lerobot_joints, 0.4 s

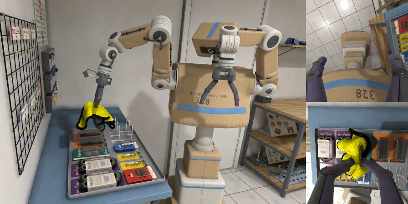R joints 144 -1 86 124 54 29 -70, 202 -577 272, 13 -21 -97, -94 -33 -5, 4, tips 0 -10 145, 0 11 146. L joints 154 -18 -108 75 -63 67 -79, 281 -43 339, 0 0 -100, 0 -100 0, 126, tips 0 75 146, 0 -74 147. Torso joints 485. Base. Camera 1119 -346 566, -96 3 -28, 1 100 7
{"right_j1.pos": 144.0, "right_j2.pos": -0.8, "right_j3.pos": 85.7, "right_j4.pos": 123.9, "right_j5.pos": 54.0, "right_j6.pos": 29.2, "right_j7.pos": -69.7, "right_grip.pos": 3, "right_thumb_x.pos": 0.0, "right_thumb_y.pos": -10.0, "right_thumb_z.pos": 145.2, "right_index_x.pos": 0.0, "right_index_y.pos": 10.8, "right_index_z.pos": 145.7, "left_j1.pos": 154.0, "left_j2.pos": -18.3, "left_j3.pos": -107.5, "left_j4.pos": 75.3, "left_j5.pos": -63.4, "left_j6.pos": 66.6, "left_j7.pos": -79.2, "left_grip.pos": 100, "left_thumb_x.pos": 0.0, "left_thumb_y.pos": 74.6, "left_thumb_z.pos": 146.0, "left_index_x.pos": 0.0, "left_index_y.pos": -74.1, "left_index_z.pos": 146.5, "t1.pos": 485.4, "forward.pos": 0.0, "left.pos": 0.0, "turn_left.pos": 0.0}

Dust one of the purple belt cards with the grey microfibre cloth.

{"right_j1.pos": 142.9, "right_j2.pos": -0.5, "right_j3.pos": 87.0, "right_j4.pos": 124.1, "right_j5.pos": 54.0, "right_j6.pos": 27.9, "right_j7.pos": -68.9, "right_grip.pos": 0, "right_thumb_x.pos": 0.0, "right_thumb_y.pos": 15.0, "right_thumb_z.pos": 130.7, "right_index_x.pos": 0.0, "right_index_y.pos": -24.7, "right_index_z.pos": 123.1, "left_j1.pos": 154.0, "left_j2.pos": -18.3, "left_j3.pos": -107.6, "left_j4.pos": 75.3, "left_j5.pos": -63.4, "left_j6.pos": 66.6, "left_j7.pos": -79.3, "left_grip.pos": 100, "left_thumb_x.pos": 0.0, "left_thumb_y.pos": 74.6, "left_thumb_z.pos": 146.0, "left_index_x.pos": 0.0, "left_index_y.pos": -74.1, "left_index_z.pos": 146.5, "t1.pos": 485.4, "forward.pos": 0.0, "left.pos": 0.0, "turn_left.pos": 0.0}
